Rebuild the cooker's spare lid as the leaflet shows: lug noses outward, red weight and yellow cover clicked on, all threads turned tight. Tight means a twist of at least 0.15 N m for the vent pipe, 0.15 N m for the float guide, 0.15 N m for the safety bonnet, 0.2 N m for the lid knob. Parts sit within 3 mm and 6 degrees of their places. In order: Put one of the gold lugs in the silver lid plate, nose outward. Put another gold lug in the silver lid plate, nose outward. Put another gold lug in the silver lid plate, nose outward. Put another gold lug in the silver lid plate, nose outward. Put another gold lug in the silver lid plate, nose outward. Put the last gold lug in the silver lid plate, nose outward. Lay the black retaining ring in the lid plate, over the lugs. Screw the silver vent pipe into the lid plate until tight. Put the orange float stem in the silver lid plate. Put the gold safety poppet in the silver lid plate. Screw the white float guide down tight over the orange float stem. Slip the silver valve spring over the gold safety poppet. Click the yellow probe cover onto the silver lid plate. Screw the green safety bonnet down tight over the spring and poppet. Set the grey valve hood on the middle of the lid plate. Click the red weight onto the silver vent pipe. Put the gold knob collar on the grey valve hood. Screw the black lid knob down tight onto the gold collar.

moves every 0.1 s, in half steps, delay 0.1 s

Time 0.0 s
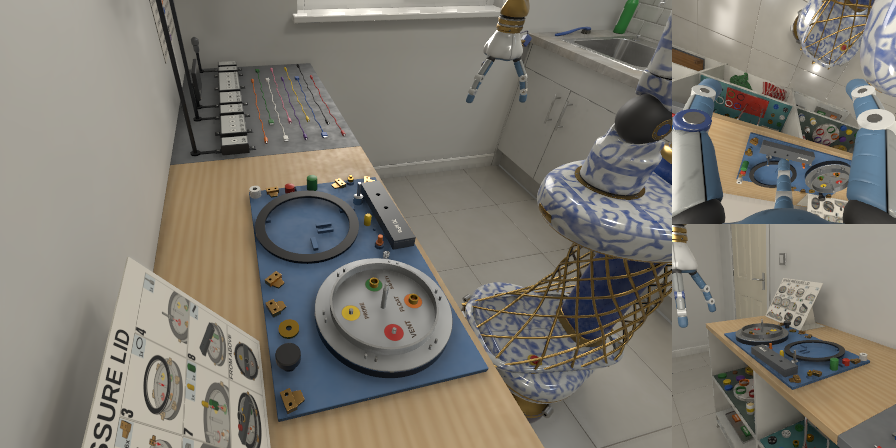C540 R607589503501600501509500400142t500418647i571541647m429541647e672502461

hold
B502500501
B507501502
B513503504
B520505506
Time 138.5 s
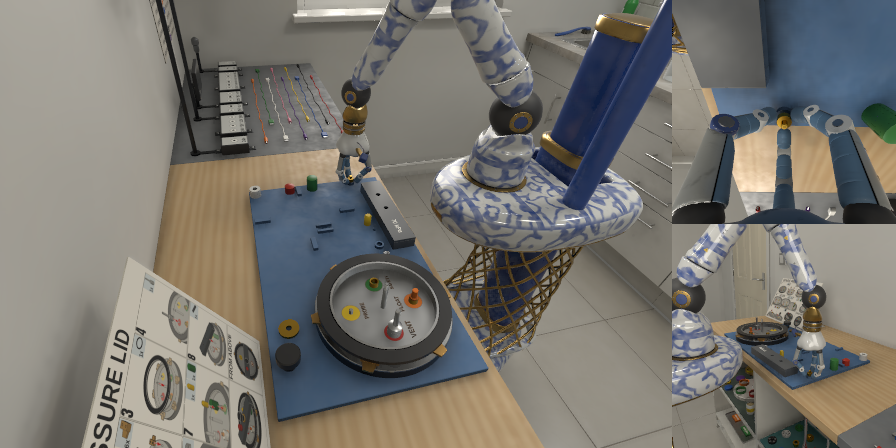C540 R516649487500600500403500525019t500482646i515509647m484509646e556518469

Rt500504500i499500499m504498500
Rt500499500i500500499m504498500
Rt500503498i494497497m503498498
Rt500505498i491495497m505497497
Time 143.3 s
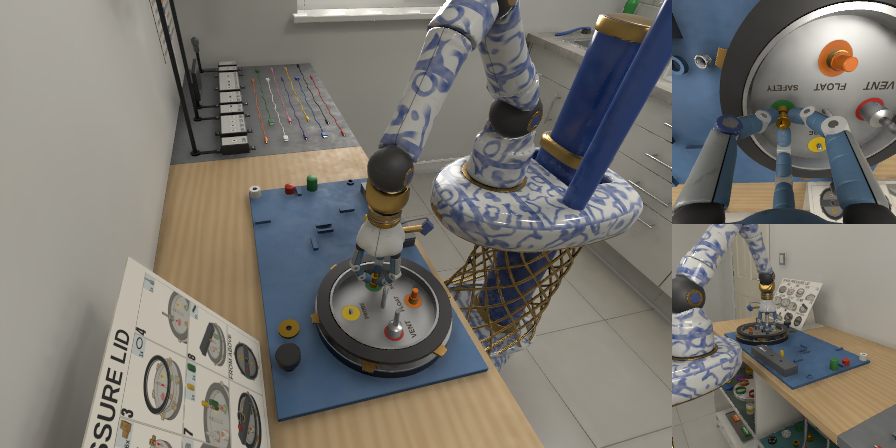C540 R524641384500600500470500405014t500484647i512507647m487507646e562521429

R500502500
hold
hold
R500504502t500504498i496497498m503498498
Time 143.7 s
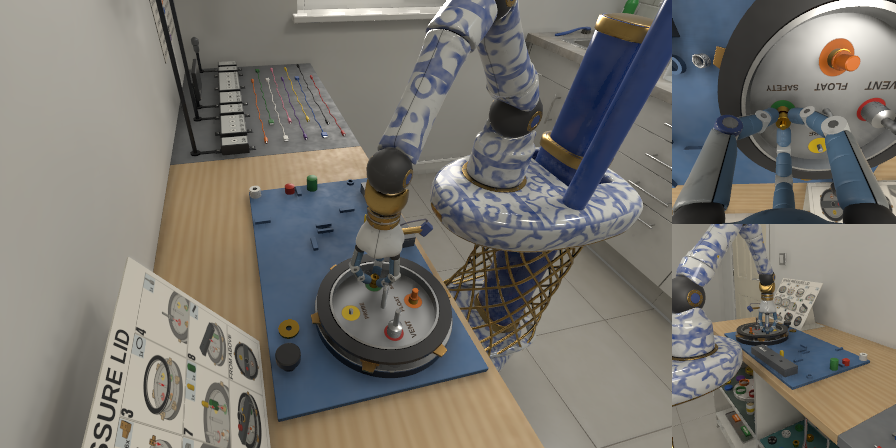C540 R524642384500600500470500405014t500484647i512507647m487507646e561522429

R500508502t500501499i499499499m501499499
Rt500499500i501500500m499500500
R500500500t500499500i501501500m499501500
R500496500t500498500i502501500m498501500
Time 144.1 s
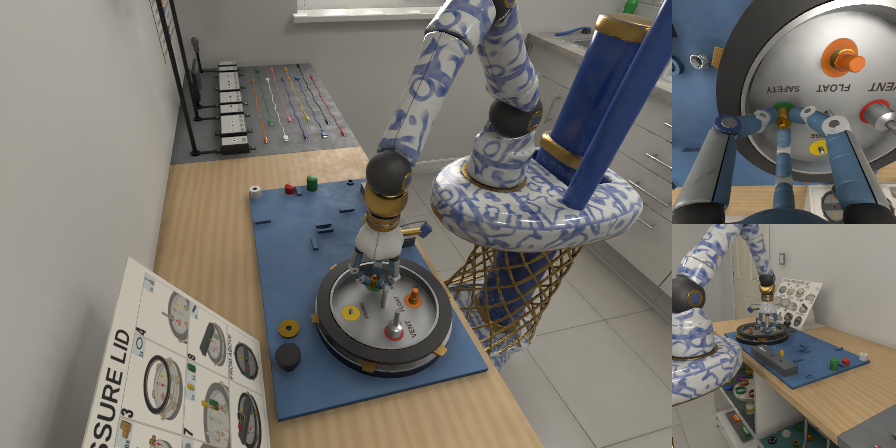C540 R524643384500600500470500405016t500483647i514507647m486508646e561522429

R500494500t500498500i502501500m498501500
R500488500t500495500i506503500m495503500
R500482500500498500500t500491500i509506500m491505500
R495476507500496500500
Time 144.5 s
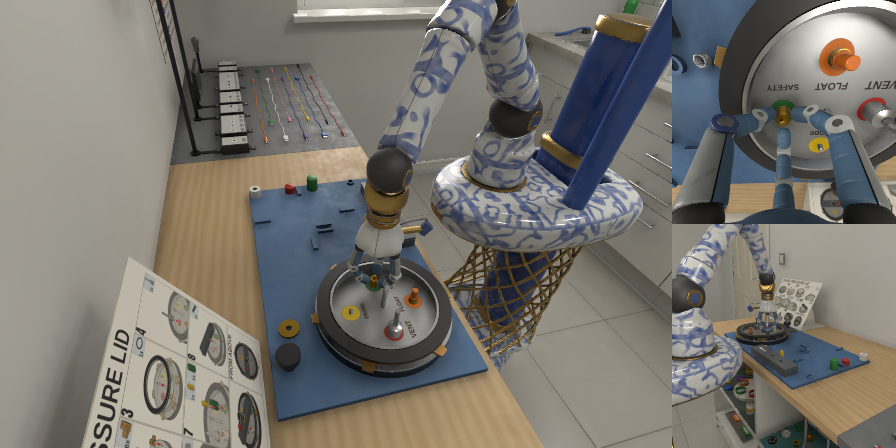C540 R524642384500600500470500405021t500481647i516509647m484509646e561522429

R485472517500494500500
R472474531500490500500t500498500
R459476547500484500500
R441480566500478500500
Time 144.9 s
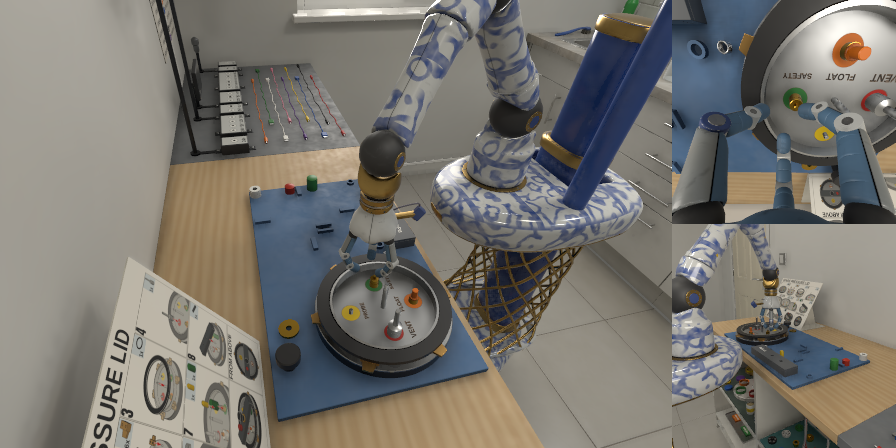C540 R519636389500600500476500403038t500473647i523514647m476513646e562519433

R428482582500474500500
R420488591502470500500
R417490595502468500500
R415494596500468500500
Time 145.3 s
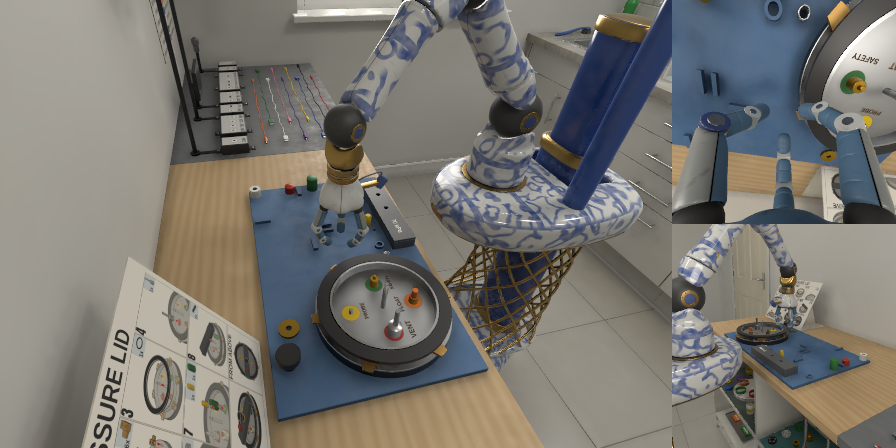C540 R504632407500600500497500400039t500473647i524514647m476514646e557519443

R415496598500468500500
R415500598502468502500
R415504596502468502500
R415506596500468502500
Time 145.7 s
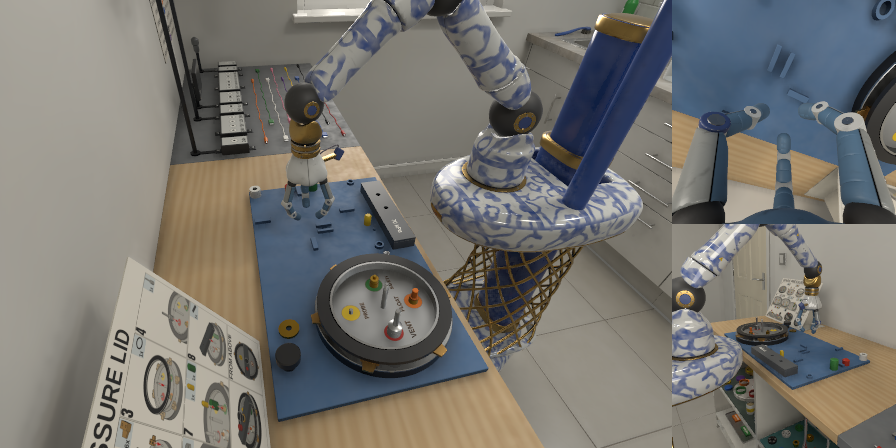C540 R488632426501600500518500402039t500473647i524514647m476514646e549524455

R415510598500468502500
R415514598502468502500
R415516594502468502500
R418520591500468502500
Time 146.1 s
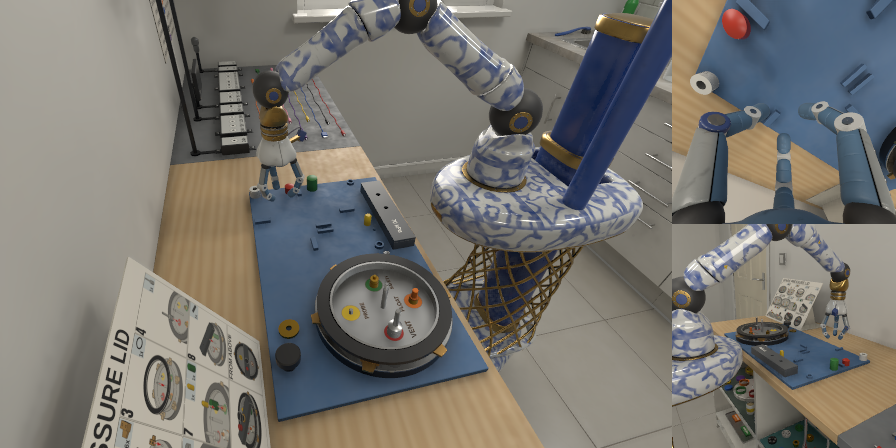C540 R469634447501600500541499409039t500473647i524514647m476514646e539534466

R423524585500472502500
R436524572502476502500
R449524554502480502500
R465520536502488502500
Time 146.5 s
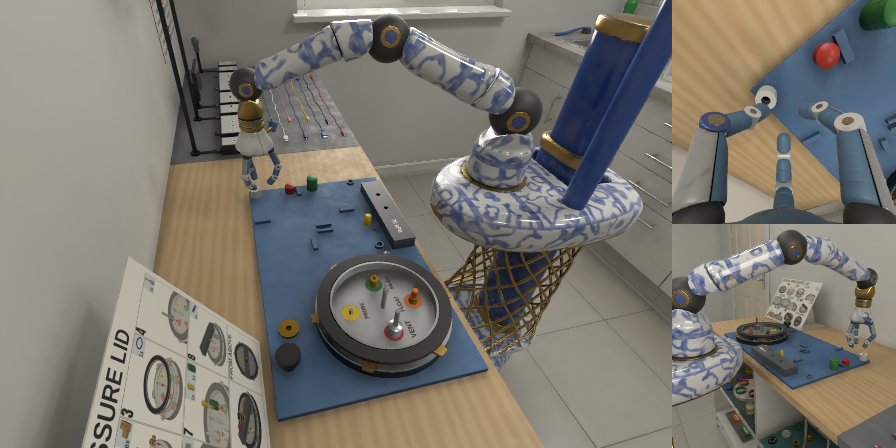C540 R452639467501600499561499420039t500473647i524514647m476514646e530551473

R478516522502494502500
R490508508
R496504499500498502500
R498500498
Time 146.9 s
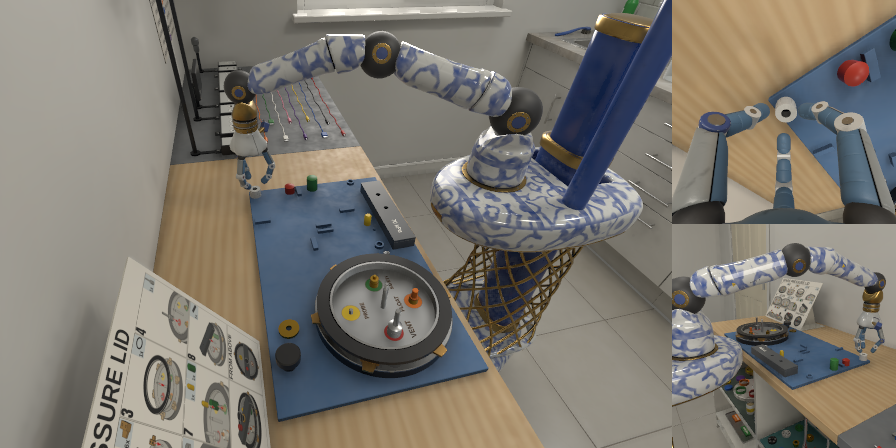C540 R448642471501600500564499423039t500473647i524514647m476514646e527560474

hold
hold
R502504498
R505508497
R505518497
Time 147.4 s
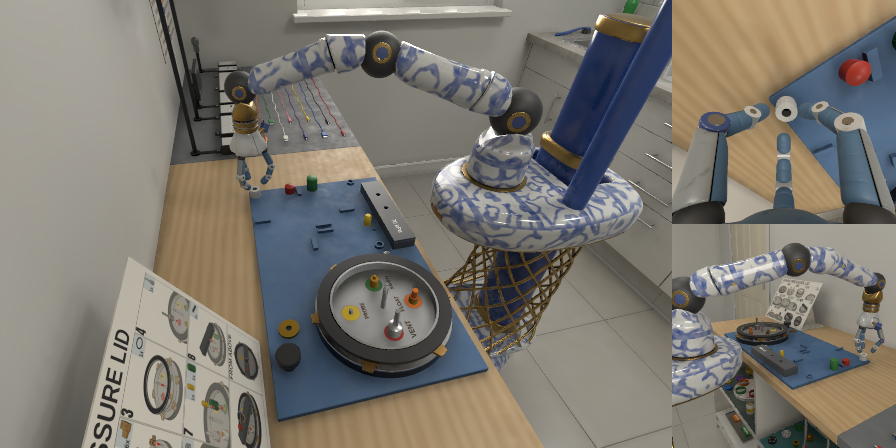C540 R448643471500600500565500424039t500473647i524514647m476514646e527560474

R502524498
R500524500
R500518500
R502512500
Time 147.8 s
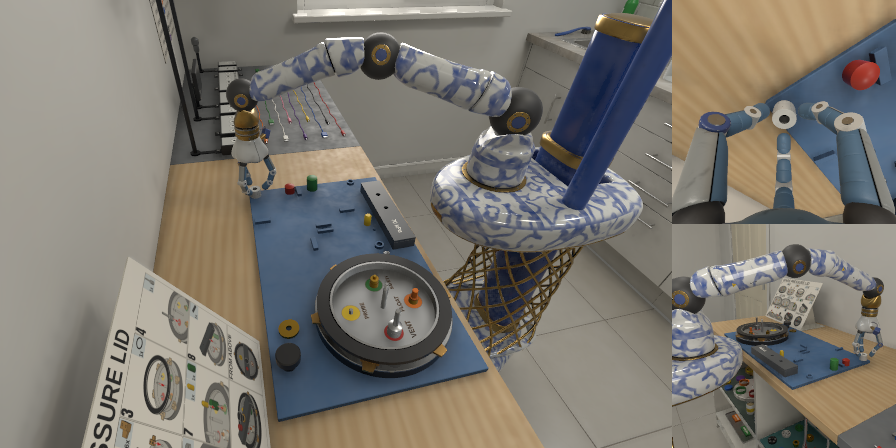C540 R449646470500600500565500424039t500473647i524514647m476514646e527561474

hold
R500500500
hold
Rt500503500i497498500m502499501
Rt500505500i495497500m503498501
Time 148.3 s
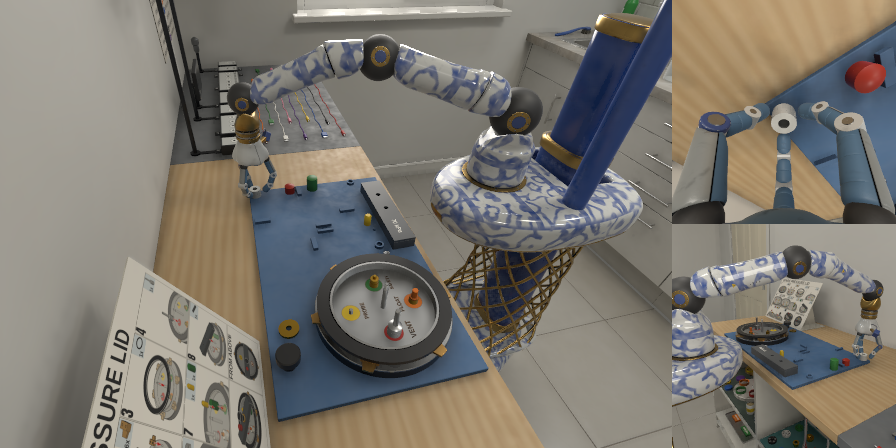C540 R449649470500600500565500424039t500473647i524514647m476514646e527562474

Rt500505500m504498500
Rt500505500i495497500m505497500
Rt500505500i495497500m505497500
Rt500505500i495497500m505498500
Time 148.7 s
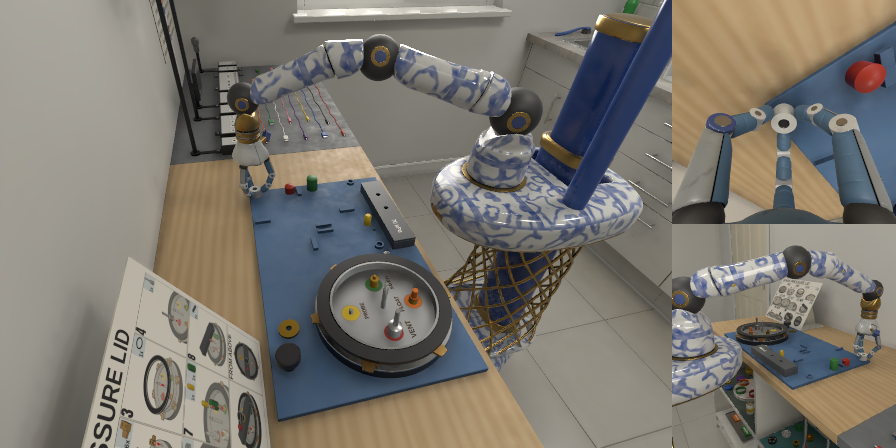C540 R449649470500600500565500424028t500478647i519511647m480511647e527562474

Rt500503499i495497498m504498498
Rt500507496i490494494m510495495
Rt500511494i484491491m515491492
Rt500512494i484491491m515491492
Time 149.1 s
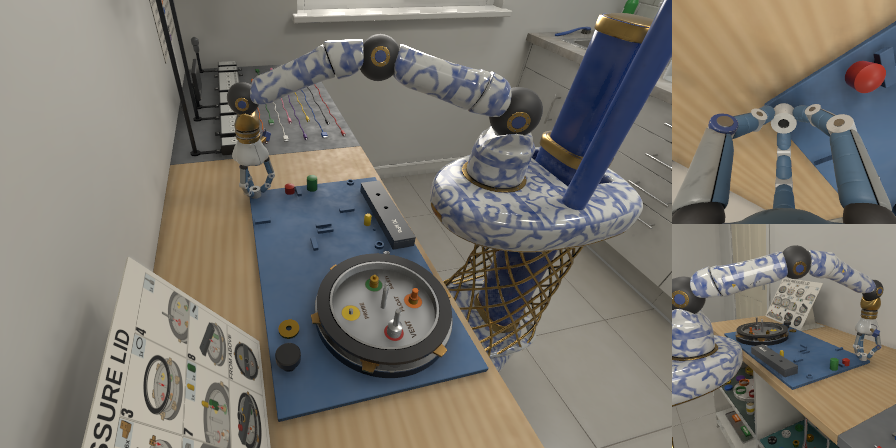C540 R449649470500600500565500424025t500480647i517510647m482511647e527562474

R500498500
R500490500
R500480498
R508476491500496500500
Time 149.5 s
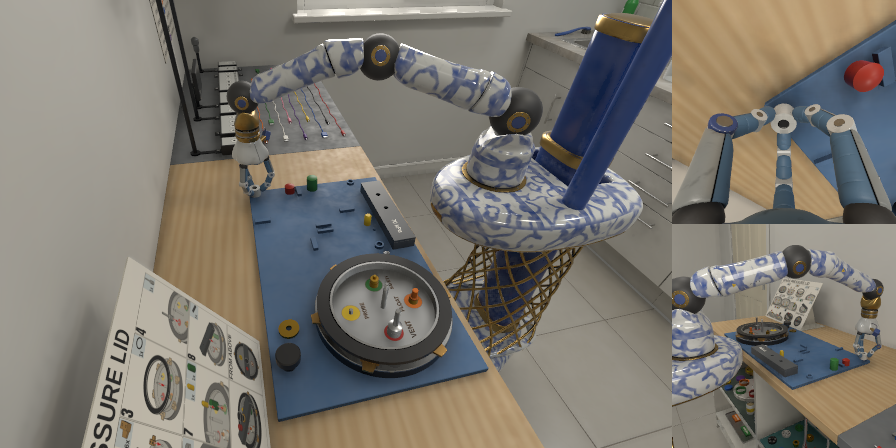C540 R449647470500600500565500424024t500480646i517510647m482510646e527561474

R520478481500488500500
R537478466500476500500
R552478449500464500500
R570480430500452500500
